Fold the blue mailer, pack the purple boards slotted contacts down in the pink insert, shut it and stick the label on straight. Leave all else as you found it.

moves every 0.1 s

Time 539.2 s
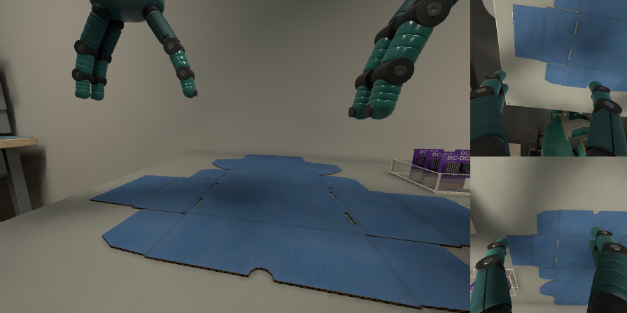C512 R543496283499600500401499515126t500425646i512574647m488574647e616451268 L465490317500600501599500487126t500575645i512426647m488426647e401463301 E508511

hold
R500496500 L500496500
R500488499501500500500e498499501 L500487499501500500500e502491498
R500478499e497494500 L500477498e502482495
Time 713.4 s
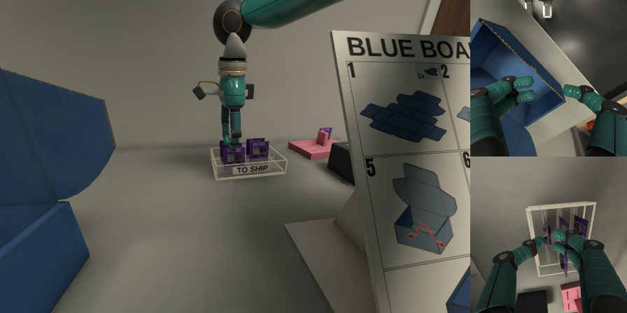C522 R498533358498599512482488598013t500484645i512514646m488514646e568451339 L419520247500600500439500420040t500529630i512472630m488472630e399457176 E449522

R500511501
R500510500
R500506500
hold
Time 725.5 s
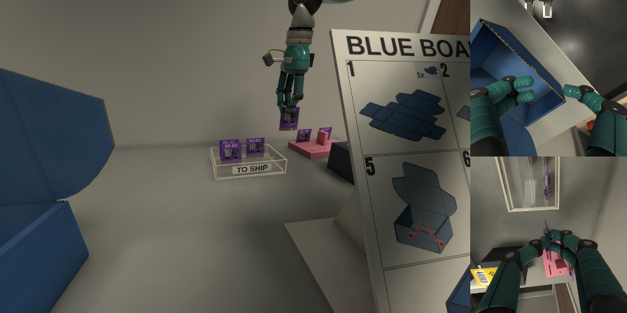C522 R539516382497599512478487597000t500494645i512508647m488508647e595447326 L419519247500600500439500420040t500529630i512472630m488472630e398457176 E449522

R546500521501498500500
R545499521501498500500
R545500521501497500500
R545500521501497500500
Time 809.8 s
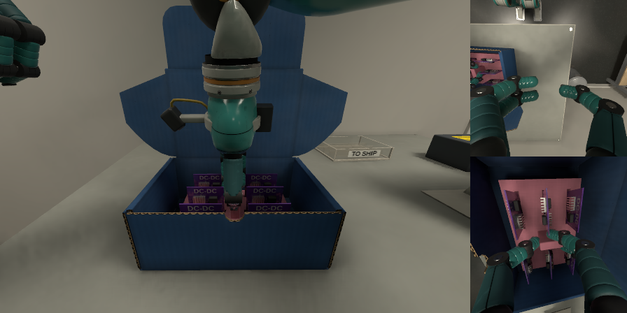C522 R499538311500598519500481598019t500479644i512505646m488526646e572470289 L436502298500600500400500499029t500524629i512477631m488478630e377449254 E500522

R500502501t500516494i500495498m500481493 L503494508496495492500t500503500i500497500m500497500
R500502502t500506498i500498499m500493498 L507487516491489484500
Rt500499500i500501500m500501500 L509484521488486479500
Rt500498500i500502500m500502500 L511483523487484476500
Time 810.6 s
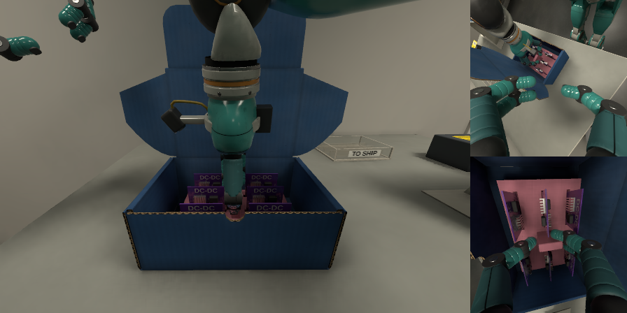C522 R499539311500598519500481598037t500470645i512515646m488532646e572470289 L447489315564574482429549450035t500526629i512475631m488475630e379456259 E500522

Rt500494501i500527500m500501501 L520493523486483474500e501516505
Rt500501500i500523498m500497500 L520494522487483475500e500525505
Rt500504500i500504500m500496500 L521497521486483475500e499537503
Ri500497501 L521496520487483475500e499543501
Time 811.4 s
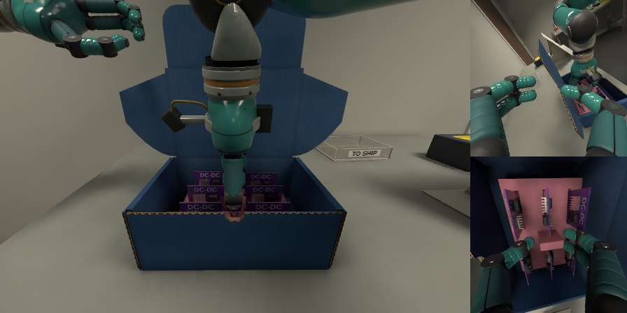C522 R499539311500598519500481598044t500469645i512531647m488530647e572470289 L462485330598521500489553416035t500526629i512475631m488475630e380482261 E500522

hold
R500499500
R500493500
R500486500
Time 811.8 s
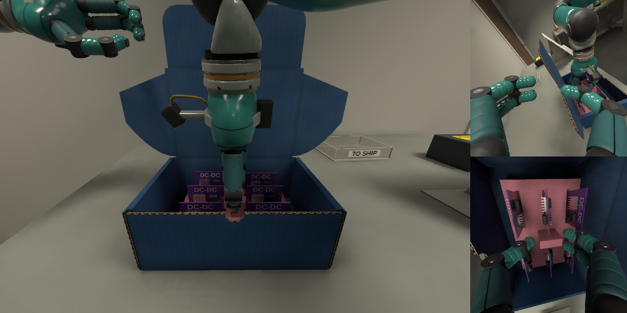C522 R499537311500598519500481598044t500469645i512530647m488530647e572469289 L462485330598521500489552416035t500526629i512475631m488475630e380482261 E500522

R500478500
R500473500t500504501i500495500m500495500
R502476498i500494500
R505483496500498500500t500505500i500494500m500495500
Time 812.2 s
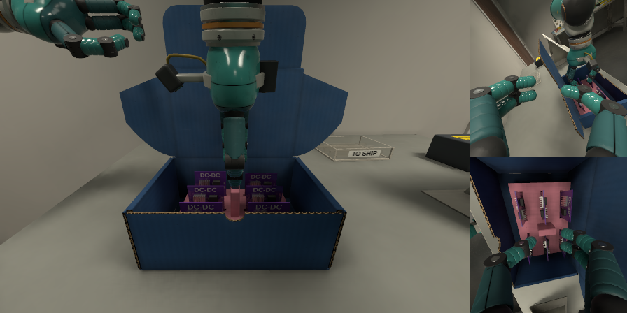C522 R500526310500598519499481598036t500472646i512526647m488526647e573464289 L462485330598521500489553416035t500526629i512475631m488475630e380482261 E500522

R508486494500491501500t500506500i500494500m500495500
R511486494501483502500t500507498i500495499m500495499
R515489494502475502500t500503500i500497500m500497500e529493492
R519494495502470502500i500499500e534496489
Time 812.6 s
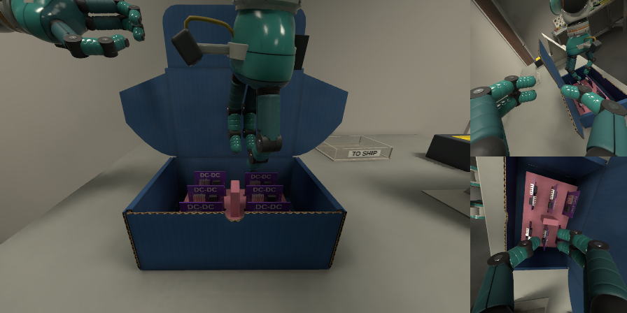C522 R505521308492598521471478593026t500478645i512521647m488521646e582461286 L462485330598521500489552416035t500526629i512475631m488475630e379482261 E500522

R521499496502468503500
R522501497502467503500
R522503498502467502500
R521503498502467502500
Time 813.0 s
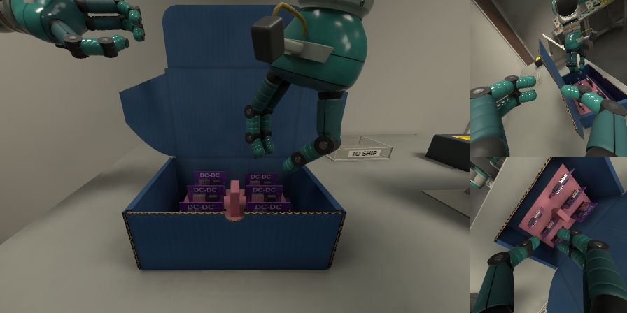C522 R513521306480596517435473571027t500478646i512521647m488521647e598463280 L462485330598521500489553416035t500526629i512475631m488475630e379482261 E500522

R521502498502468503500
R521503498502467503500
R521503499502467502500
R521503499502468502500
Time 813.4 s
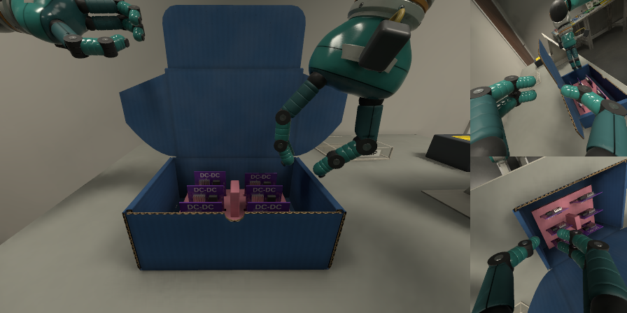C522 R524523305469595507409468525027t500478646i512521647m488521647e610466272 L462485330598521500489553416035t500526629i512475631m488475630e379482261 E500522

R517502499502472502500e514502489 L500500500
R513502499501478502500e509501492
R507501499501488501500
hold
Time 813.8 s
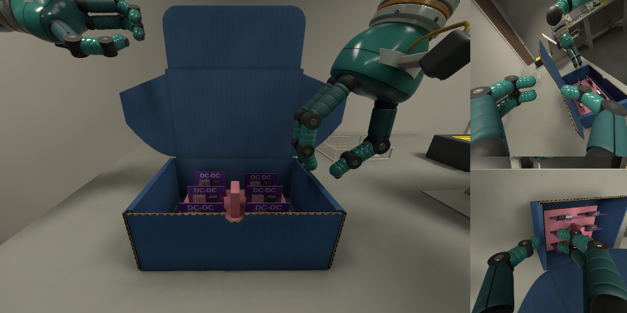C522 R528523305466594500406466499027t500478646i512521647m488521647e614467268 L462485330598521500489553416035t500526629i512475631m488475630e379482261 E500522

R500501500
hold
R500502500 L503500500t500499500i500501500
R502513499 L520501500501500500500e508512506
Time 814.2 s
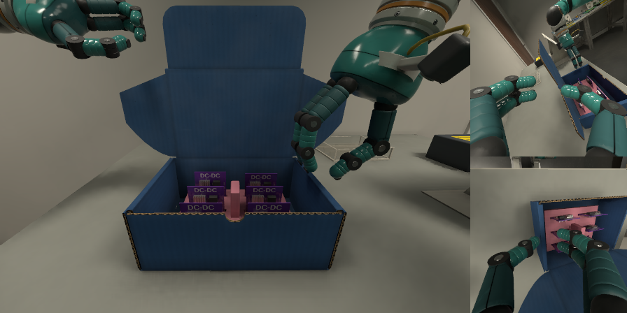C522 R528524305466594500406466500027t500478646i512521647m488521647e614467269 L463485330598521501489553416034t500526629i512475631m488475630e380482261 E500522

R504524497t500505500i500495500m500495500 L538503500503501500500t500498500i500501500e517524513
R503527498t500506500 L544502501504501500500t500497500i500501500m500502500e521526516
R501524499t500506500i500495500m500495500 L540500501505500500500t500499500i500502500e519516514
R500514500t500506500i500494500m500495500 L524499500t500499499i500502499
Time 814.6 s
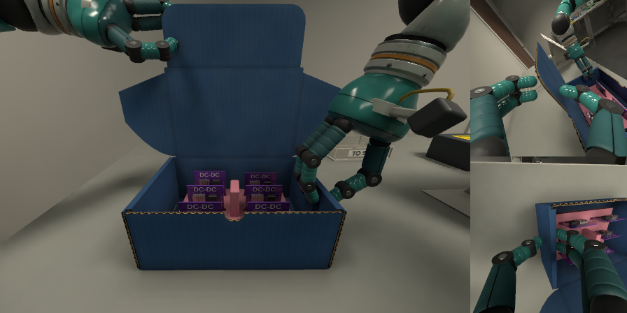C522 R529535304466594500406466500016t500484646i512516647m488516647e615472268 L481486330598521501488558419030t500524629i512476631m488477630e388491267 E500522

R500504500t500506500i500495500m500495500 L508499499502500500500t500498500i500503500m500503500
Rt500506500i500494500m500494500 L500500500506502500500t500499500i500501500m500501500
Rt500506500i500500499m500499500 L499500501511503500500t500496499i500504499m500504499
Rt500503499i500497499m500497499 L500500500508501500500t500501500i500501500m500501500
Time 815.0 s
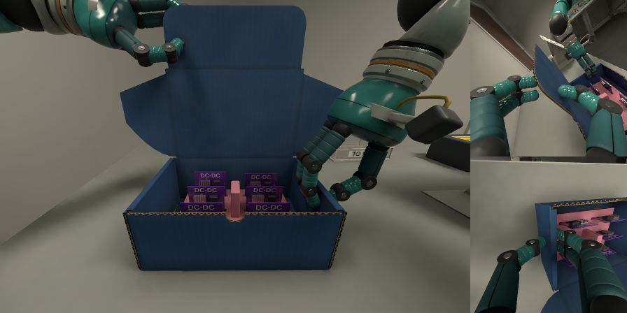C522 R529535304466594500406466500008t500488646i512514647m488514647e615473268 L482486330598521500486565425027t500522629i512478630m488479630e389492268 E500522

Rt500508496i500492497m500492497 L500500499504500500500t500497499i500503499m500503499
Rt500513493i500486495m500487495 L500500497508502500500t500501501i500500501m500500501
Rt500515492i500485494m500486494 L500500495514503500500t500497499i500503499m500503499
Ri500485494m500486494 L501500494518504500500t500500501i500500501m500500501
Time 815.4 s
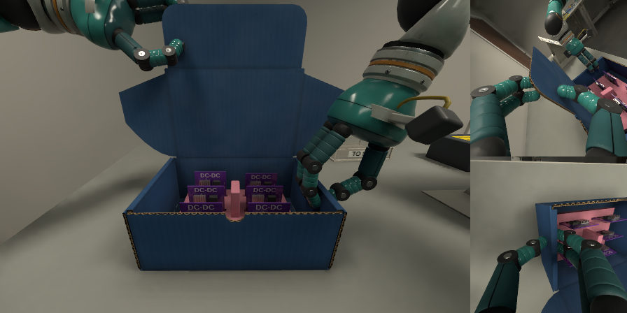C522 R529535304466594500406466500005t500490645i512513647m488513647e615473268 L482486329598521501484574435024t500521629i512480630m488480630e389494267 E500522

L501499493519504500500
L501501491522504500500t500500501
L501502489525505499500e496509493
L501504487527506500500
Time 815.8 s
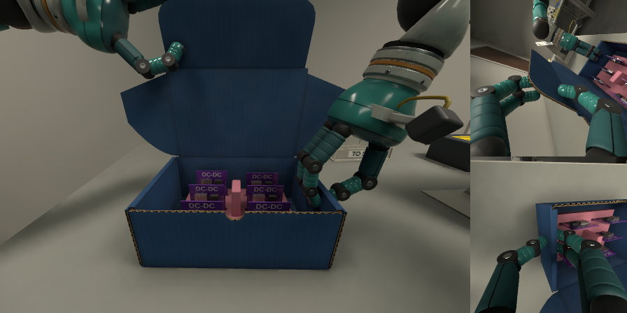C522 R529535304466594500406466500005t500490645i512512647m488512647e615473268 L482486325598521501481592464026t500522630i512478631m488480631e388497265 E500522

L501505488528505500500i500502499
L501507489529501501500t500498500i500503499
L501508490530497502500t500498499m500499500
L500509491530495503500i500505498e488511481
